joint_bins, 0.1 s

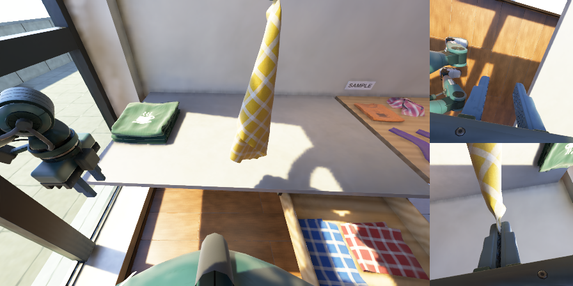R joints 125 31 -76 93 -98 94 -124, 510 -108 1350, 74 7 -67, -10 99 0, 2. L joints 66 73 -58 130 -91 100 144, 348 293 997, 4 0 -100, 100 0 4, 34. Torso joints 403. Base. Head 0 41. Camera 115 1 1339, 75 0 -66, 0 -100 0

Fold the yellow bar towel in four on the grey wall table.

128 128 128 128 128 128 128 7 128 128 128 128 128 128 128 79 128 132 130 127 128 128
